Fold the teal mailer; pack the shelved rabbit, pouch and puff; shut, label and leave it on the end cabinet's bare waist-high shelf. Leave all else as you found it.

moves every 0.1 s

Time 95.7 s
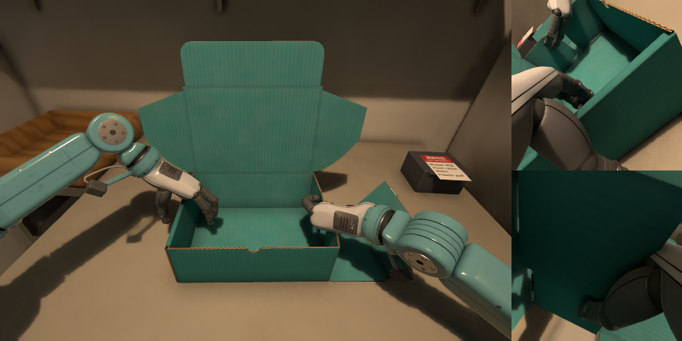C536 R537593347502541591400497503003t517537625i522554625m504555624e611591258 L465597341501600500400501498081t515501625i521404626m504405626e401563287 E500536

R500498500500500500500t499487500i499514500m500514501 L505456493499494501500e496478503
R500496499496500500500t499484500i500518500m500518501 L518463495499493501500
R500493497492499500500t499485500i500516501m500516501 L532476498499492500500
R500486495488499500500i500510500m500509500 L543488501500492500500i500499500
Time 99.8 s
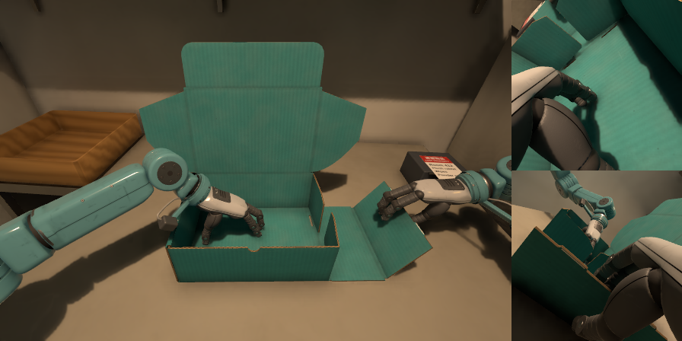C536 R577597340447585505416447506034t515523624i521571625m504571625e612578273 L489610340502600501402502478096t516513622i522394624m503389624e411571290 E500536

Rt500504500i500495500m500495500
Rt500504500i500495500m500495500 Lm501508503
Rt500504500i500495500m500495500 Lm501509503
Rt500505500i500495500m500495500 Lm501510503
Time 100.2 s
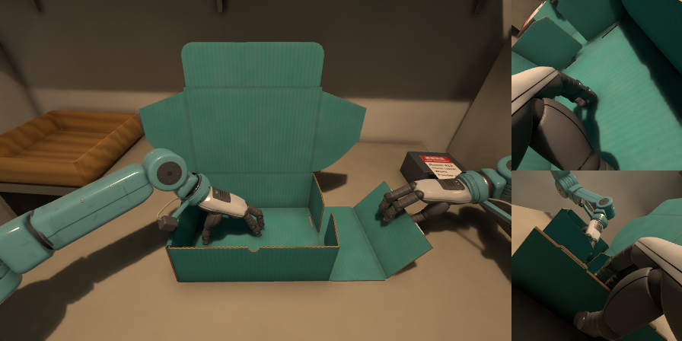C536 R577597340447585505416447506023t515527625i521565625m504565625e612578273 L489610340502600501402502478096t516513622i522394624m504389624e411571290 E500536

Rt500505500i500495500m500495500 Lm501511503
Rt500505500i500495500m500495500 Lm500512503
Rt500505500i500495500m500495500
Rt500505500i500495500m500495500 Lm501513503
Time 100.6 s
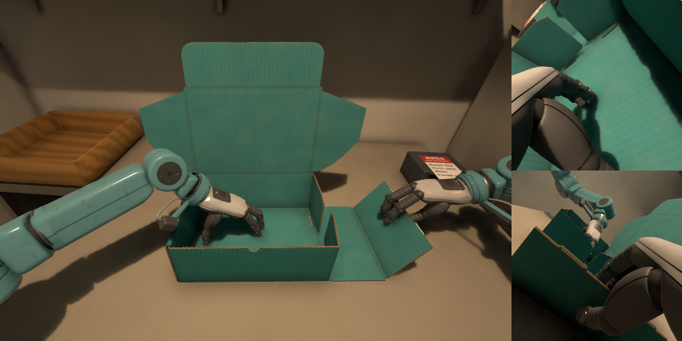C536 R577597340447585505416447506011t516533625i521559626m504559625e612578273 L489610340502600501402503478096t516513622i522394624m504390624e411571290 E500536

Rt499505500i500495500m500495500 Lt500493501m501514503
Rt499505500i500494500m500494500 Lm501515503
Rt500505500i500494500m500494500 Lt500493502
Rt500501499i500498499m500499499 Lm501516503
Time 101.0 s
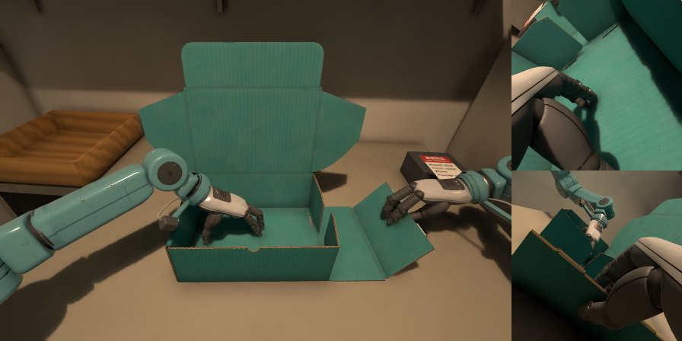C536 R577597340447585505416447506001t515537625i521554626m504554626e612578273 L489610340502600501403502478096t516513622i522394624m504390624e411571290 E500536

Rt501506497i499497498m500498498 Lt499493502m501516504
R498499502499500497500t501512495i499494496m501497497 Lm501516504
R495496502499500493500t502515495i500495497m501496498
R492491502499500488500e506490499 Lt499493501m501516503
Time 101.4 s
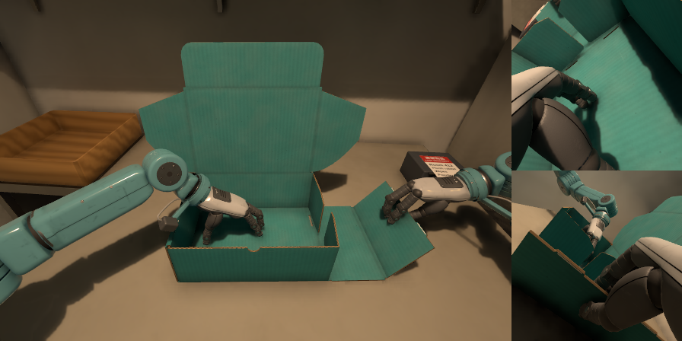C536 R576597340450586504414449506000t515538624i521551626m504553625e612577273 L489610340503600502403503478096t515514622i522394624m504392625e411571290 E500536

R490487502499500484500i499493497
R487484502499500482500t501513496m500495498 Lm501517502
R484482502499500481500
R480480502498501481500 Lm501518502
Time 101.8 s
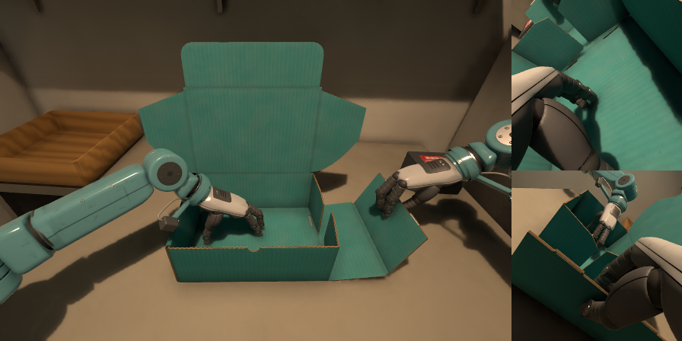C536 R572591341471596503404471507000t515539624i521552625m505553625e613571275 L489610340503600502403503478096t515513622i522394624m504392625e411571290 E500536

R476479502498501481500
R473479502498500481500 Lm502518502
R470480501498500481500
R468482501499500481500 Lm502518502
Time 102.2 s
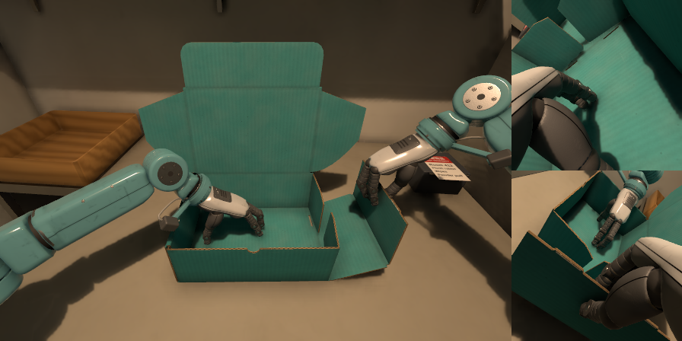C536 R563582340499600501400499508000t515539624i520552625m504554625e608563284 L489610340503600502403503478096t515512622i522394624m504393625e411571290 E500536

R466483502499500481500
R463485502498500482500e471474524
R460488501498500483500e470469522 Lm502519502
R459492501499500485500e469469519
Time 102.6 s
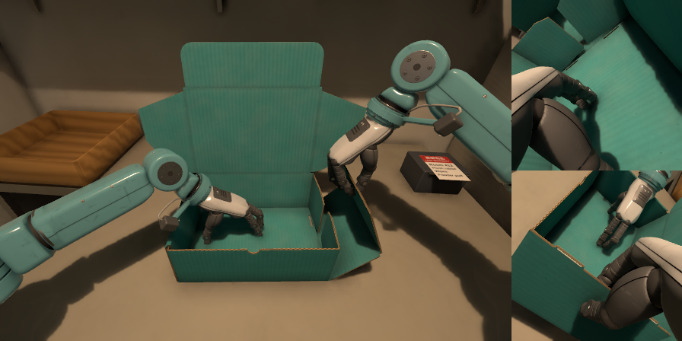C536 R547575340530595498405530507000t515539624i520552625m504554625e596552294 L489610340503600502403503478096t515512622i522394624m504396625e411571290 E500536

R458495501499500487500e466473516
R463498501499500490500e468478513 Lm501513503
R472500501499500493500e474483509 Lm501511503
R483501501500500496500 Lm501509503
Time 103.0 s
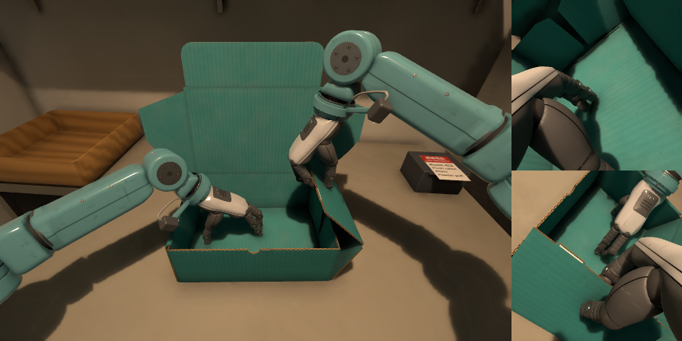C536 R534573340544590497411544507000t515540624i520553625m504554626e583542299 L489610340503600502403504478096t515512622i522394624m505399625e411571290 E500536

Lt499495501m501508502
Lm500507502
Lm500506502
Lm500505502
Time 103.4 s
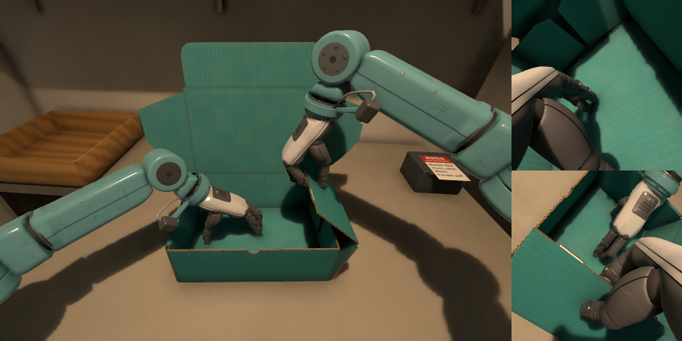C536 R531573340547588498412547507000t515540624i520553625m504554626e581542300 L489610340503600502403504478096t515511622i522394624m504399626e411571290 E500536

Lm500504502
R499502502499500500500 Lm501503502
Rt502510497i500493498m500495498 Lt499495501m501502502
R500501502t501504499i500497499m500498499 Lm501501502
Rt500499500i500501500m500501500 Lm500500502
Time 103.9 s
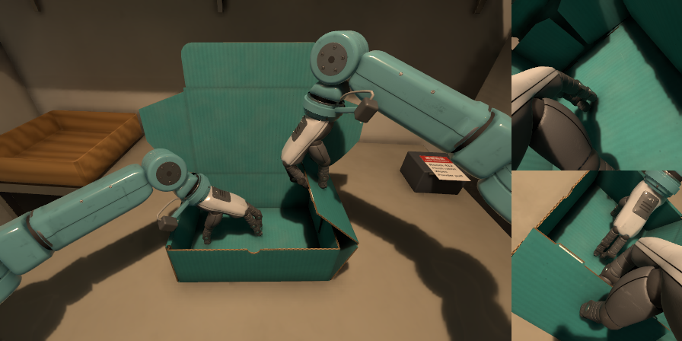C536 R531573340547588497412547507000t515539624i521553626m504554626e581542300 L489610340503600502403504478096t515511622i522394624m504398626e411571290 E500536

R500500502 Lm500500502
Rt500499500i500502500m500502500 Lm500499502
R500499502t500498500i500502500m500503500 Lm500498501
Rt500496500i500506500m500505500 Lm500497501
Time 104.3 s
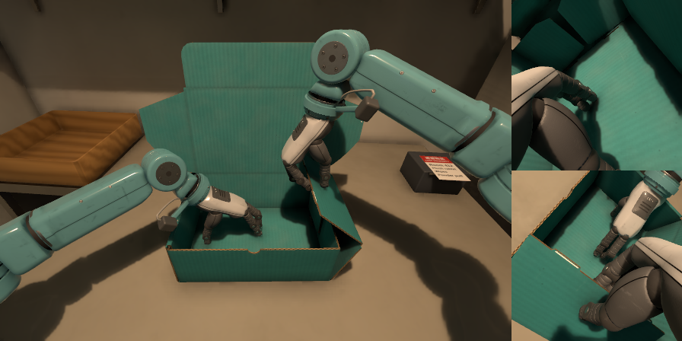C536 R531572340547588497412547507004t514536625i521555626m504556626e581541300 L489610340503600502403504478096t515510622i522394624m504398626e411571290 E500536

R500500502t501489500i500511500m500510500
R500500502t501482499i500515500m500514500 Lm500496501
Rt501476498i500518500m500514500 Lm500495501
R500500502t501474497i500518500m500516500
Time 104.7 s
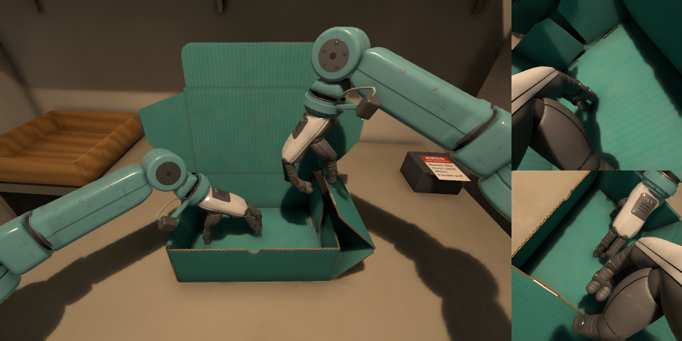C536 R531572340547588497412547507037t515519624i521570626m504570626e581541300 L489610340503600502403503478096t515509623i522394624m504397626e411571290 E500536

R500500502t501473496i500518500m500517500 Lm500494500
R501500502t500485500i501518500m500519500 Lm500493500
R509498502500500504500t500496502i501514500m500516500 Lt500497501
R518495501500500508500m500510499 Lm500493500
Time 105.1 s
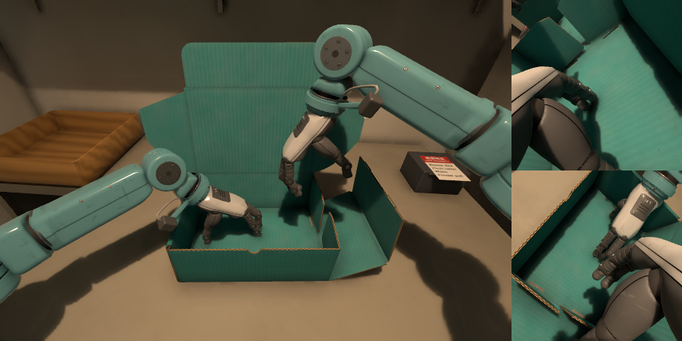C536 R532571340546589497412546507080t516495622i521591626m504589626e582541300 L489610340503600502403503478096t515509623i522394624m504397626e411571290 E500536

R527492501501500513500t500502501m500504499 Lm500492500
R532490501501500517500
R534492501501500519500 Lm500491500
R533495502501500519500 Lm500490499
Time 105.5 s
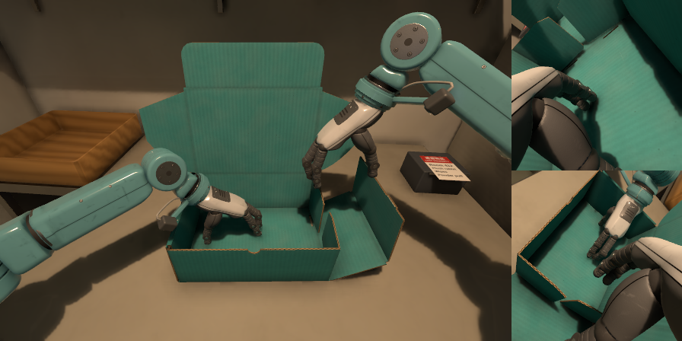C536 R544567339523597499403523508084t516497624i521596626m504596625e597545294 L489610340503600502403503478096t515509623i522394624m504396626e411571290 E500536

R532497503501500519500
R532499503501500519500 Lm500491499
R532502502501500519500
R532505502501500519500 Lm499497500
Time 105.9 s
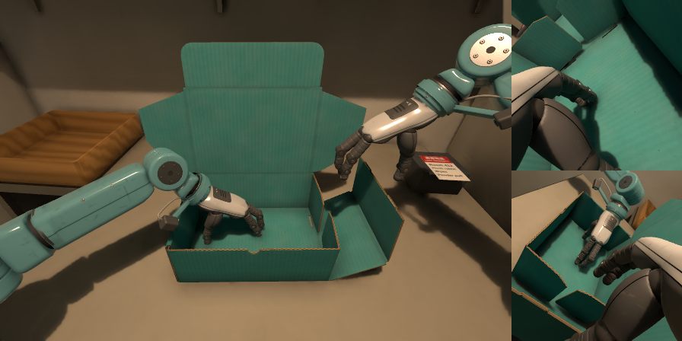C536 R555566340499600501400498508084t516497624i521596626m504596625e610552285 L489610340501600501403502478096t515509623i522394624m504389624e411571290 E500536

R532507503501500519500 Lt501497501
R531509502500500519500e517513481 Lm500502501
R530510502501500519500 Lm500503502
R529511502501500519500 Lm500504502
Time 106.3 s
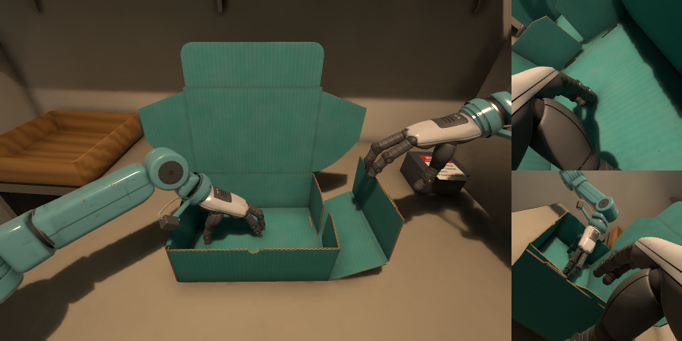C536 R569568340467594503406467507084t516497624i521596626m504596625e617558276 L489610340501600501402501478096t515510623i522394624m504387624e411570290 E500536

R524516502501500519500 Lm500505502
R520520502501500518500 Lm500506502
R517523502501500518500 Lm500507502
R514524502501499519500 Lm500508502
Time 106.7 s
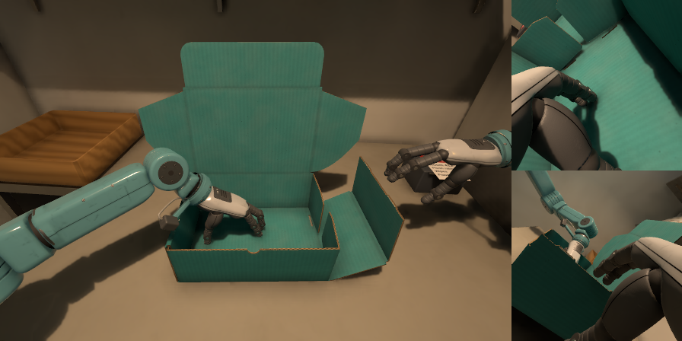C536 R577575340442581505419442506084t516497624i521596626m504596625e618566272 L489610340502600501402502478096t515511623i522394624m504388624e411571290 E500536

R511525502501500519500 Lt502497500m500509502
R507526502501500519500 Lm500510502
R498528501501500519500 Lt502496501m500511503
R490529502501500518500 Lm500512503
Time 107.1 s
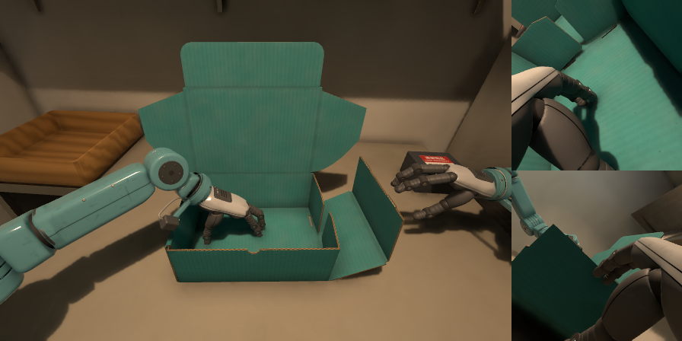C536 R580584340423564507436423505084t516497624i521596626m504596625e613575272 L489610340501600501402502478096t515511622i522394624m504388624e411571290 E500536

R488525502500500515500 Lm500513503
R490519501500499511500 Lm500513503
R494511501 Lm500514503
R498504501500500501500 Lm500515503
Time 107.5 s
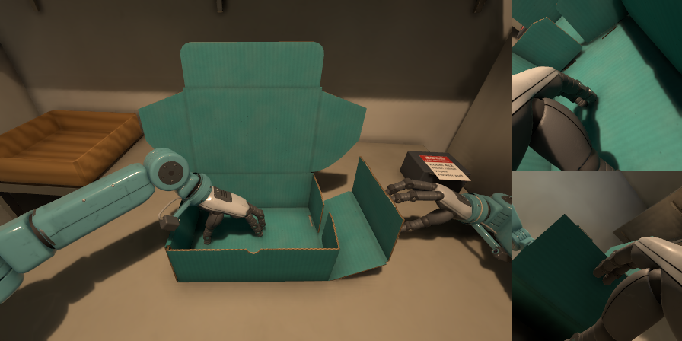C536 R575592340412547507453412504084t516497624i521596626m504596625e607581274 L489610340502600501402502478096t515512622i522394624m504389624e411571290 E500536

hold
R500501502500500500500 Lm500516503
Lm501517503
Lm501518503
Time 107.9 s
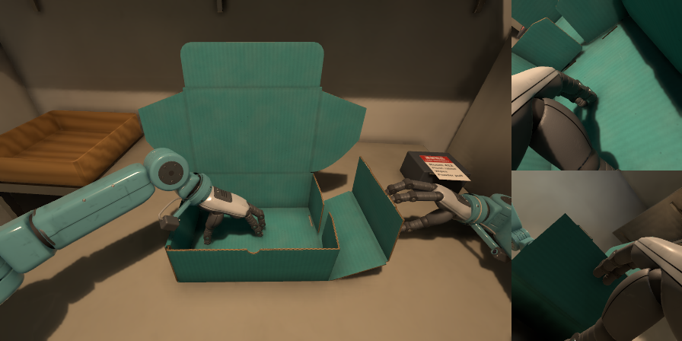C536 R575592340412547507454411503084t516497624i521596626m504596625e607581275 L489610340502600501402502478096t515512622i522394624m504390624e411571290 E500536

hold
Lm501519503
Lm500520503
R498501501
R491501501 Lm501521503
R483501501e502505493 Lm501522503
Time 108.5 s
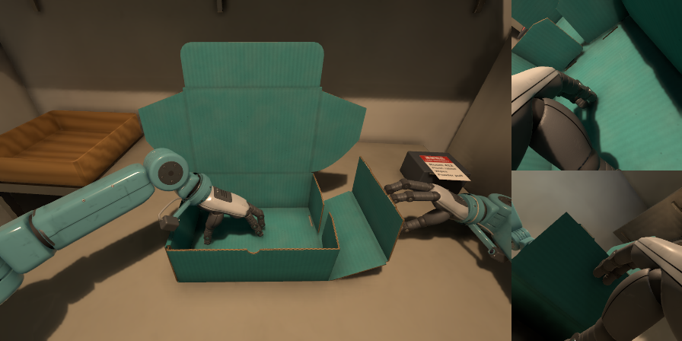C536 R572592340412547507453412503084t516497624i521596626m504596625e607582274 L489610340503600502402503478096t515512622i522394624m504393625e411571290 E500536

R475502501e500510491
R469502501e495516491
R466503501
R467499501i499500499
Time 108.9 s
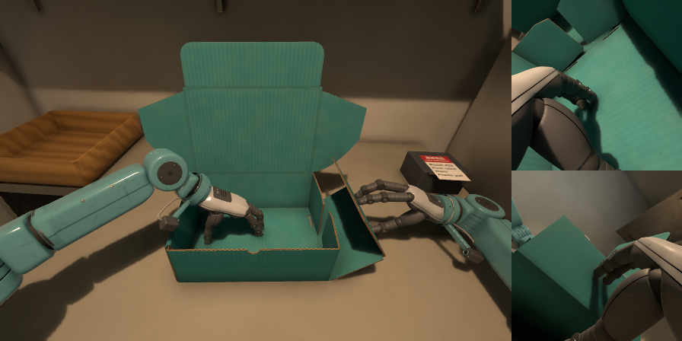C536 R560593339412547507453412503084t516497624i522596626m504596625e606587271 L489610340503600502402503478096t515512622i522394624m504395625e411571290 E500536

R469493501 Lt501495501
R471488501 Lm500516503
R472485501500500499500
R471485501500500497500
